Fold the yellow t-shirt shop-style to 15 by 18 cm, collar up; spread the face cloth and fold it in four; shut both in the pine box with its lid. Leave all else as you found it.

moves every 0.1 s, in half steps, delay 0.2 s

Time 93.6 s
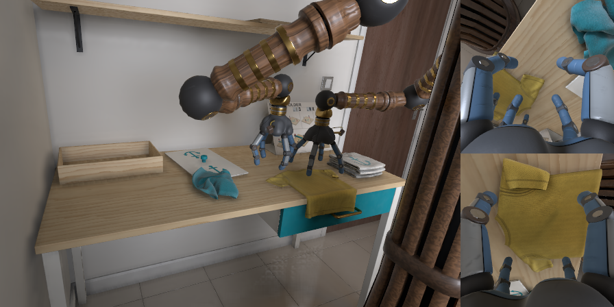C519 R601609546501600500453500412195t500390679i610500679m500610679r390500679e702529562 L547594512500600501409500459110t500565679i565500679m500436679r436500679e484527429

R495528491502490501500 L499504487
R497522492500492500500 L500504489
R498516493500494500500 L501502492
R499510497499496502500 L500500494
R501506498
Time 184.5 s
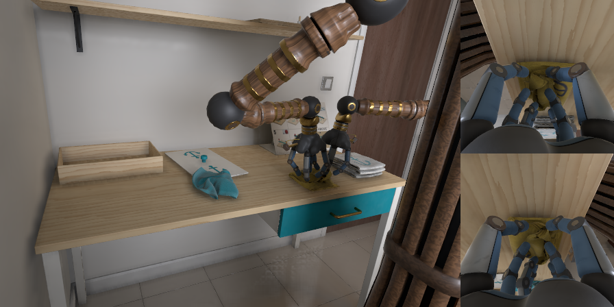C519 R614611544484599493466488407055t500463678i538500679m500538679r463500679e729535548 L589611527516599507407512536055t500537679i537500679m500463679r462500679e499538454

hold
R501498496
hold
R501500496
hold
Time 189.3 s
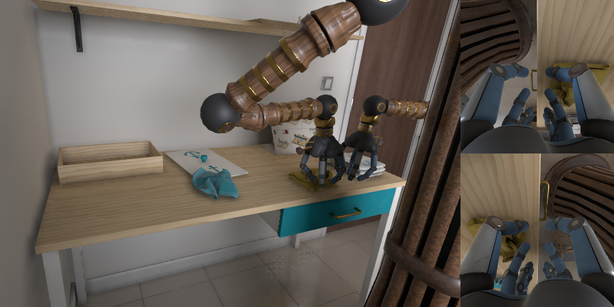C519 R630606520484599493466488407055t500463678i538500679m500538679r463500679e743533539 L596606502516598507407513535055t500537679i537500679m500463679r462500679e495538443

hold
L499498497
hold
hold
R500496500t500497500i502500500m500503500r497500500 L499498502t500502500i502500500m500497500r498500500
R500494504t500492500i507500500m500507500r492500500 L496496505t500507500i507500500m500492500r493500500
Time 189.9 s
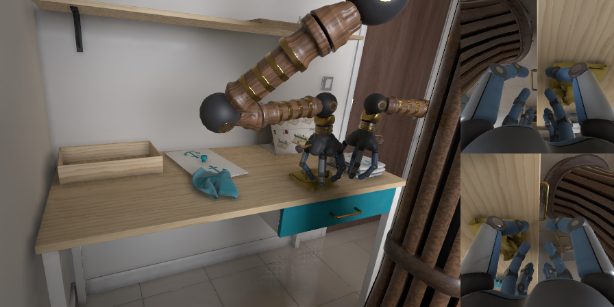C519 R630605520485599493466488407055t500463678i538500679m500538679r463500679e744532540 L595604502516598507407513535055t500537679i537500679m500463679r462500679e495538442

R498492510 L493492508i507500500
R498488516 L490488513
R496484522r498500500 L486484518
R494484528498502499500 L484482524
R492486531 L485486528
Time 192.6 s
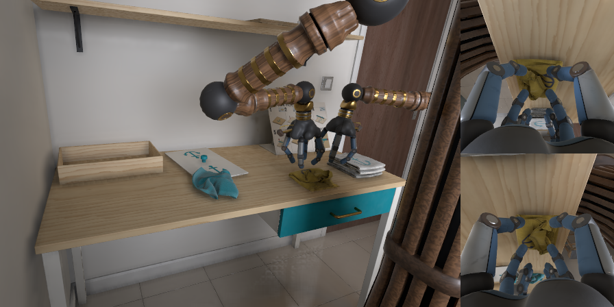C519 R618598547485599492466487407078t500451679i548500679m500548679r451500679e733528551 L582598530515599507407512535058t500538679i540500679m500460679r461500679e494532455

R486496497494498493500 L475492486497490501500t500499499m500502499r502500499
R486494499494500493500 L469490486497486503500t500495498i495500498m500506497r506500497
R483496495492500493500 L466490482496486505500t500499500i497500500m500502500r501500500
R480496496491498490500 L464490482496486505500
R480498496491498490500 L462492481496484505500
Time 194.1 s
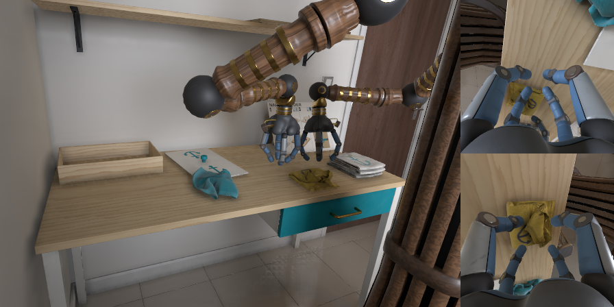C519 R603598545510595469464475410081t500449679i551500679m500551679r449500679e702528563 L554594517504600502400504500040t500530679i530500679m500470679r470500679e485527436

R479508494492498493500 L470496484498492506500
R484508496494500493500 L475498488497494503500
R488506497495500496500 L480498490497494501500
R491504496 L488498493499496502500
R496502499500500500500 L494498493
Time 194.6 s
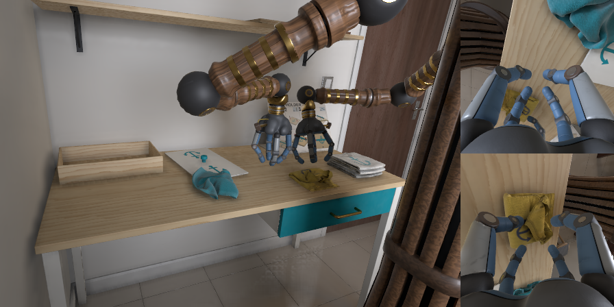C519 R597601544517591463463471412081t500449679i551500679m500551679r449500679e690528564 L545593513501600500400501493040t500530679i530500679m500470679r470500679e482524430

R501500498500500500500
hold
hold
hold
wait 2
L504498500
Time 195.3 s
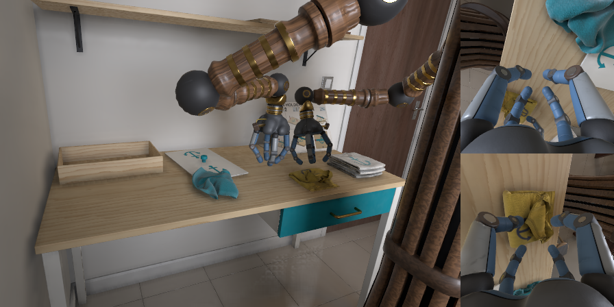C519 R596601544517591462463470412081t500449679i551500679m500551679r449500679e688528564 L543593512500600500400500492040t500530679i530500679m500470679r470500679e482524428

R504500500
hold
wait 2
Ri516500502m500515502
Rm500516502
Ri516500502m500516502
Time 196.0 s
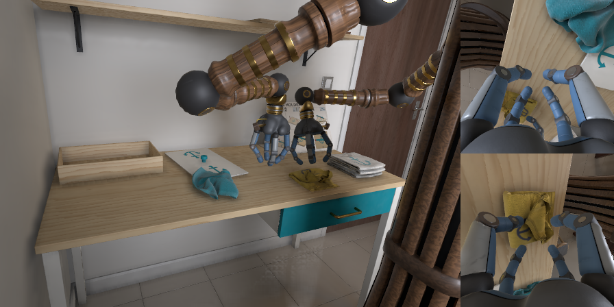C519 R596602544517591462463470412082t500449679i551500679m500551679r449500679e688528564 L544593512500600500400500492040t500530679i530500679m500470679r470500679e482524428

Ri516500500m500516500
Ri516500500m500516500
Ri516500499m500516499
Ri516500498m500516498
Ri515500498m500515498
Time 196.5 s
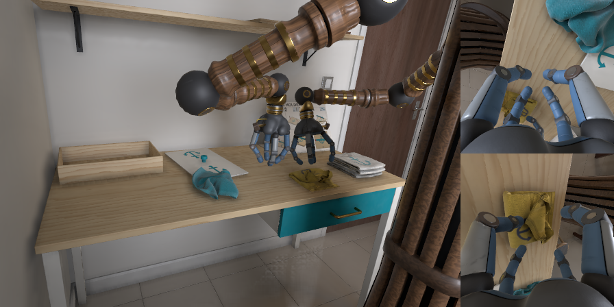C519 R596602544517591462463470412108t500449679i578500681m500577681r449500679e688528564 L544593512500600500400500492040t500530679i530500679m500470679r470500679e482524428

Ri511500499m500512499
Ri507500499m500508499
Ri506500500m500506500
Ri505500500m500506500
Ri505500500m500505500
R501500498i505500499m500506499
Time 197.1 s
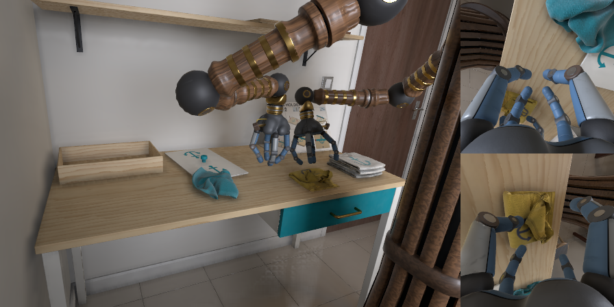C519 R596602544517591462463470412129t500450679i598500679m500598680r449500679e688528564 L544593512500600500400500492040t500530679i530500679m500470679r470500679e482524428

R501502498i505500499m500506499
R503506499i505500499m500506499
R503510499i504500500m500505499
R503514499i504500500m500505499
R503516499i504500500m500505499
R503518497i505500499
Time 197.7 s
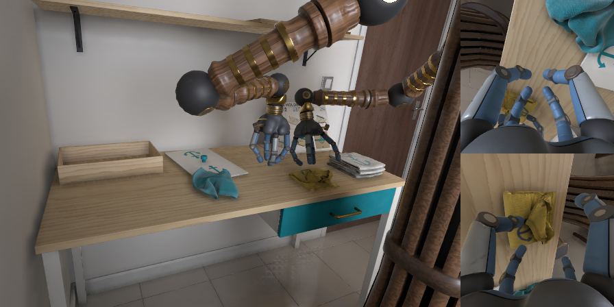C519 R596603544517591462463470412138t500450679i606500678m500608678r449500679e688529564 L544593512500600500400500492040t500530679i530500679m500470679r470500679e482524428

R504518495501500498500i504500499
R504516495
R505512493500500500500
R506510490
R508508486
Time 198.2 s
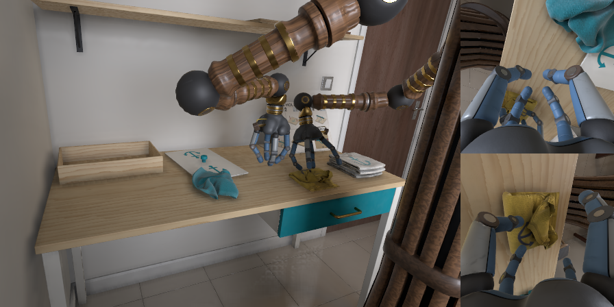C519 R597608543518591462462471412144t500450679i612500678m500613677r449500679e687531562 L544593512500600500400500492040t500530679i530500679m500470679r470500679e482524428

R509506482
R511504478
R511502477
R513502477
R512500479
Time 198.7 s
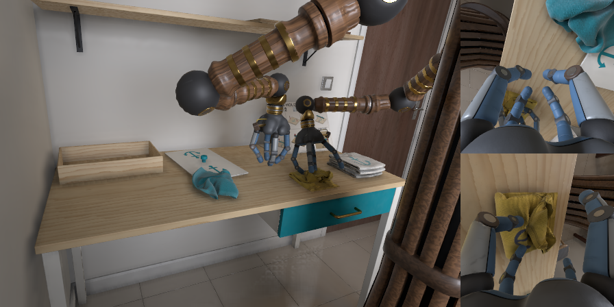C519 R598610539518591462462470412144t500450679i612500678m500613677r449500679e689533561 L544593512500600500400500492040t500530679i530500679m500470679r470500679e482524428

R511498478
R511498478
R511500478
R510500480e504500500
R510498480
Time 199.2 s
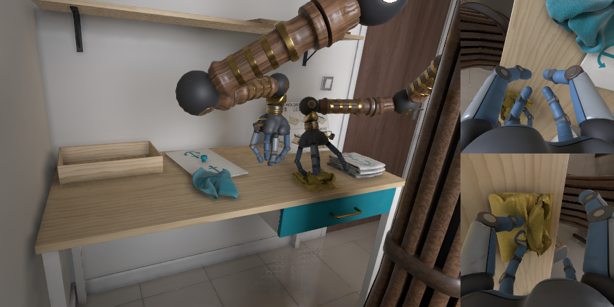C519 R601611533518591462462470412144t500450679i612500678m500613677r449500679e692535559 L544593512500600500400500492040t500530679i530500679m500470679r470500679e482524428

R509498482
R508500484
R507500488
R506498491
R505498493
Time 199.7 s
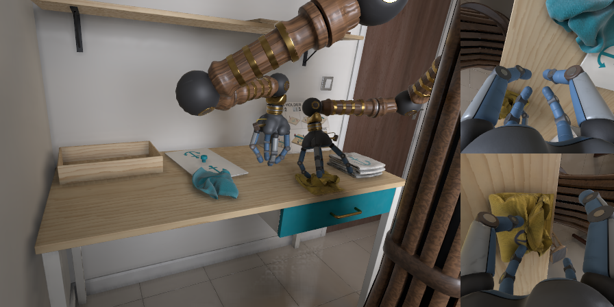C519 R603611529518591462462470412144t500450679i613500678m500613677r449500679e694536558 L544593512500600500400500492040t500530679i530500679m500470679r470500679e482524428

hold
hold
hold
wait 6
R501500503
R500502506
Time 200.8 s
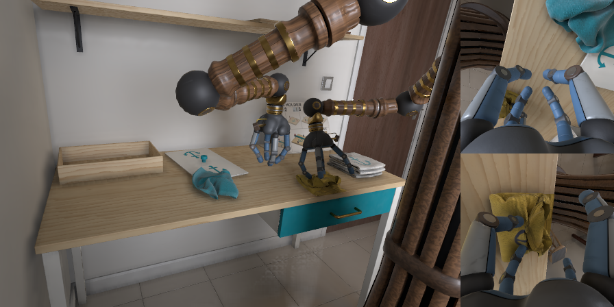C519 R604611527518591462462470412144t500450679i613500678m500613677r449500679e695536558 L544593512500600500400500492040t500530679i530500679m500470679r470500679e482524428

R499506508
R498508510
R498510510
R500512506
R501512503
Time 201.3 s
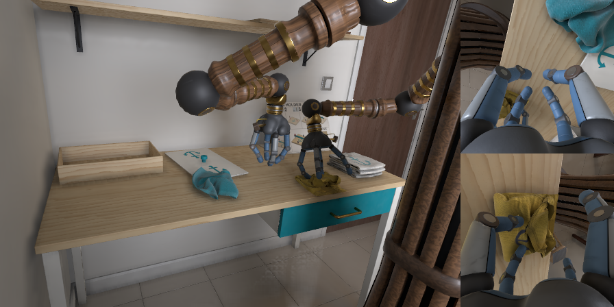C519 R603612530518591462462470412144t500450679i613500678m500613677r449500679e694536558 L544593512500600500400500492040t500530679i530500679m500470679r470500679e482524428

R502508501
R502504501
hold
hold
hold
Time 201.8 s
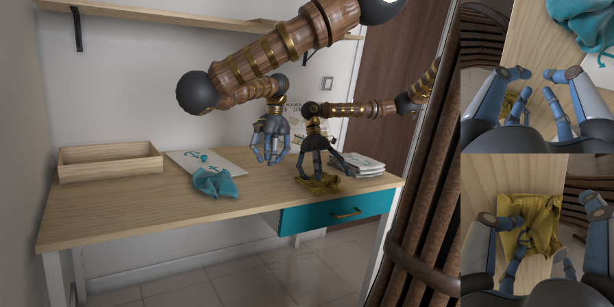C519 R602615531518591462462470412144t500450679i613500678m500613677r450501679e693537558 L544593512500600500400500492040t500530679i530500679m500470679r470500679e482524428

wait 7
R503502499
R502500501
R498498506
R495500513
R494500515
R494500515
R495500517
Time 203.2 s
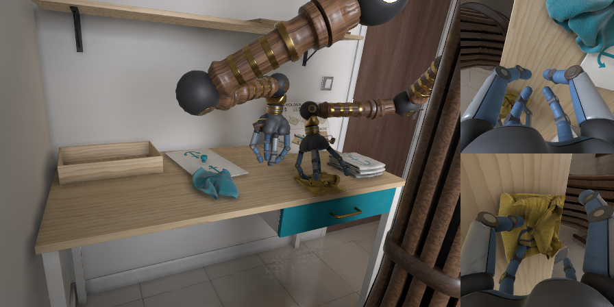C519 R601615533518591462462470412144t500450679i613500678m500613677r450501679e692536558 L544593512500600500400500492040t500530679i530500679m500470679r470500679e482524428

R495500517
R495500517
R495500517
R493500517
R494500515
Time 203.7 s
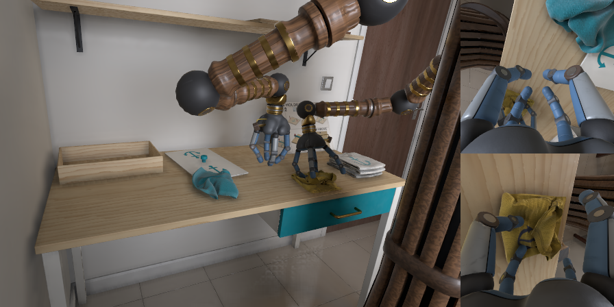C519 R599615538518591462462470412144t500450679i613500678m500613677r450501679e690535559 L544593512500600500400500492040t500530679i530500679m500470679r470500679e482524428

R494500515
R495500517
R495500517
R494500515
R494500515
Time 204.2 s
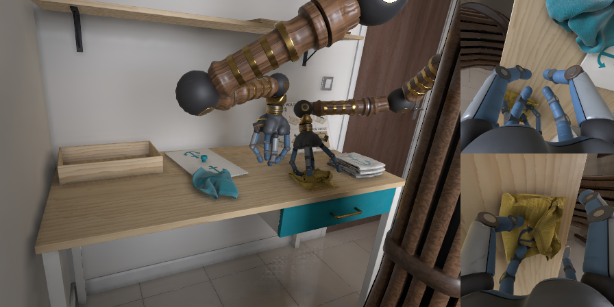C519 R597615543518591462462470412144t500450679i613500678m500613677r450501679e687534560 L544593512500600500400500492040t500530679i530500679m500470679r470500679e482524428

R495500517
R495500517
R493500517
R494500515
R497500514
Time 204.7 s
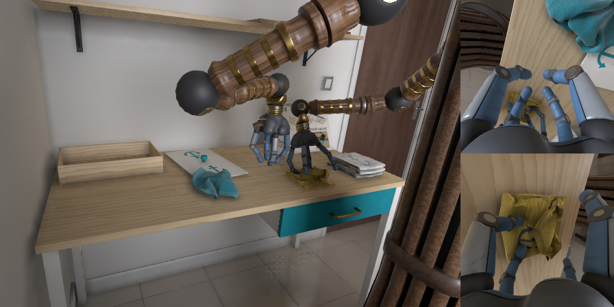C519 R595616547518591462462470412144t500450679i613500678m500613677r450501679e685533561 L544593512500600500400500492040t500530679i530500679m500470679r470500679e482524428

R498500510
hold
hold
hold
hold
R503496499
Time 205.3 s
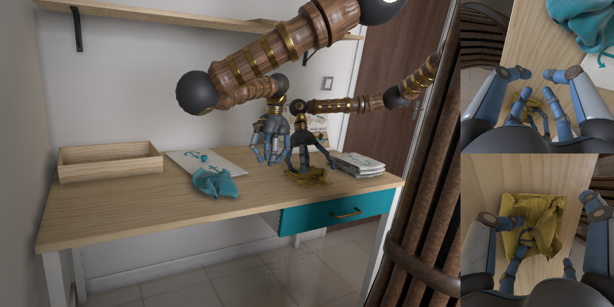C519 R594616550518591462462470412144t500450679i613500678m500613677r451501679e683532562 L544593512500600500400500492040t500530679i530500679m500470679r470500679e482524428

R503490499 L504498500
R502482501
R503476503 L506500500500502500500
R503468503 L509500504
R504464501 L511500504500504500500
R506466500501500503500 L513498505500506500500
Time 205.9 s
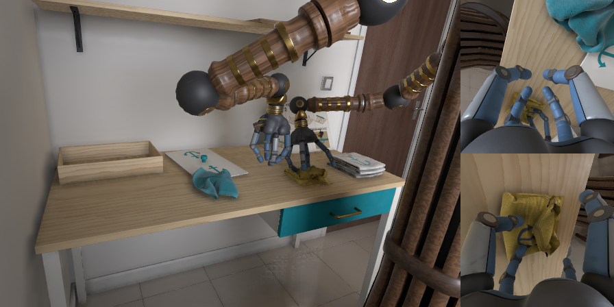C519 R594612550518591462462471412144t500450679i613500678m500613677r450500679e683531562 L544593512500600500400500493040t500530679i530500679m500470679r470500679e482524429

R506480500 L510498502
L506498500499502502500
hold
hold
R500500504496500499500
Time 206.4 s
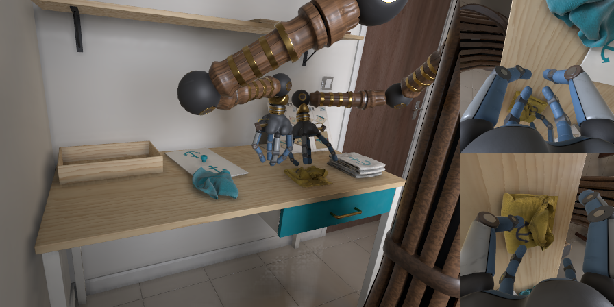C519 R594606551517591463463471412144t500450679i613500678m500613677r450500679e685529564 L546593513500600499400500496040t500530679i530500679m500470679r470500679e482524431

R500502511493500497500
R500504517491500496500
R500506522488500493500
R499506523486500492500
R498504523487500495500
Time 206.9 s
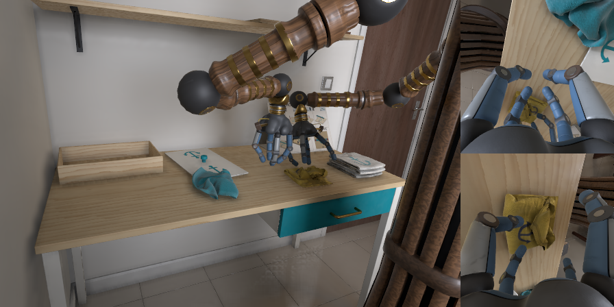C519 R594607553519589458462467414144t500450679i613500678m500613677r450500679e682529564 L546593513500600499400500496040t500530679i530500679m500470679r470500679e482524432

R498504516489500496500
R499502513493500497500
hold
hold
hold
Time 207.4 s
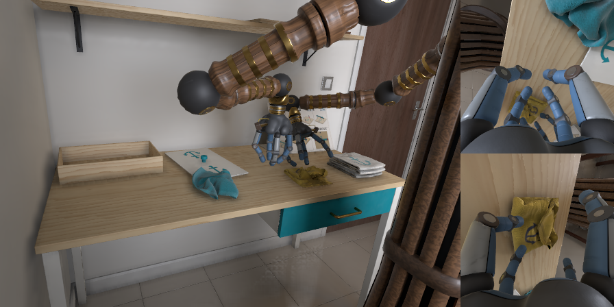C519 R593608558524582448460459418144t500450679i613500678m500613677r450500679e674527564 L546593513500600499400500496040t500530679i530500679m500470679r470500679e482524432

hold
Rt500513501i496500501m500496501r508500501
Rt500507504i484500505m500484505r507500501
Rt500507504i484500505m500484505r507500502
Rt500508503i484500504m500484504r507500501
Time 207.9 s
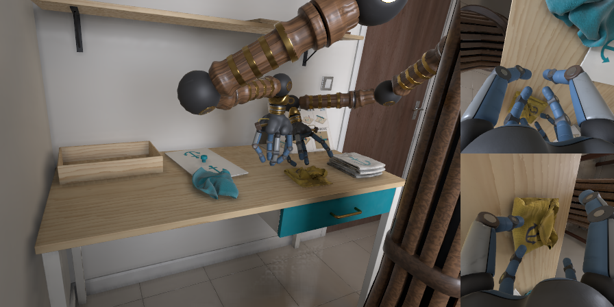C519 R593608559523582448460459418140t500452679i612500678m500612678r451500679e674527564 L546593513500600499400500496040t500530679i530500679m500470679r470500679e482524432

Rt500509502i483500503m500483503r507500501
Rt500510502i484500503m500484503r507500501
Rt500513499i486500502m500486502r507500501
Rt500516496i490500500m500490500r507500500
Rt500517494m500493499r507500500
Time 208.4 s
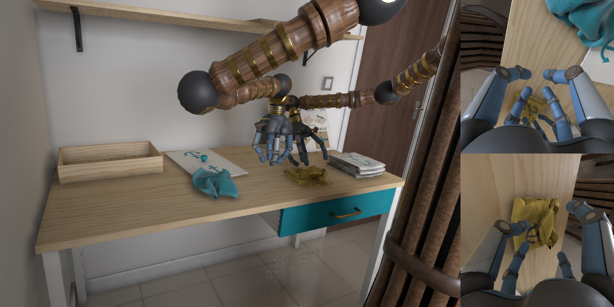C519 R593608559524582448460459418100t500467684i586500684m500586684r462500682e674527564 L546593513500600499400500496040t500530679i530500679m500470679r470500679e482524432

Ri495500499m500494499r507500500
Rt500506498i495500499m500494499r507500500
Ri495500499m500494499r507500500
Ri495500499m500495499r507500500
R503500499i495500499m500495499r508500499
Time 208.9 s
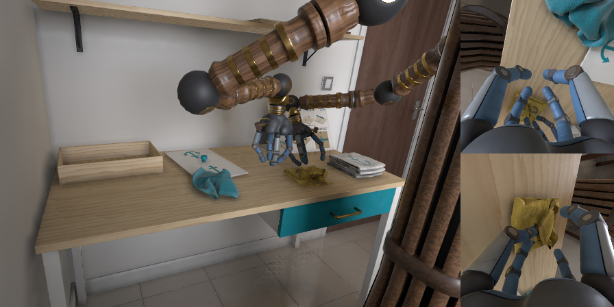C519 R593608559524582448460459418067t500487679i574500684m500573684r472500682e674527564 L546593513500600499400500496040t500530679i530500679m500470679r470500679e482524432

R503504499i495500498m500495498r510500497
R503506499i496500498m500496498r510500496
R503508499i496500498m500496498
R503512497i495500498m500495498r503500499
R503514497i495500498
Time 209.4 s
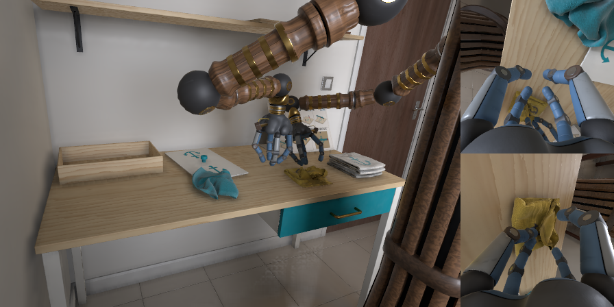C519 R593609559524582448460459418057t500488679i566500681m500565681r484500680e674528564 L546593513500600499400500496040t500530679i530500679m500470679r470500679e482524432

R503512497501500498500
R504510495
R505508493500500500500
R507506492
R508504490
